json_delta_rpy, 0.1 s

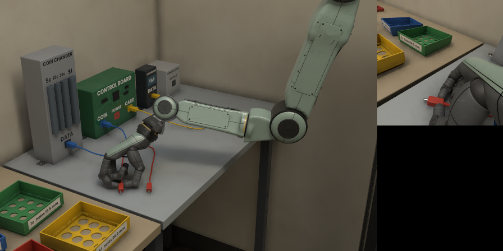R 606 214 -3, -12 45 -88, 97 25 0, 2, tips 23 39 128, 25 67 130, 8 52 86, -14 49 76. Camera 46 1352 782, 27 -86 -42, -95 -30 0

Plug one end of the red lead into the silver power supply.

{"arm": {"grip": 0.00, "thumb": {"thumb_x": -1.0, "thumb_y": -2.5, "thumb_z": 2.1}, "index": {"index_x": 0.2, "index_y": 0.9, "index_z": 2.1}, "middle": {"middle_x": 0.6, "middle_y": -0.3, "middle_z": -1.8}, "ring": {"ring_x": 0.0, "ring_y": 0.0, "ring_z": -0.9}}}
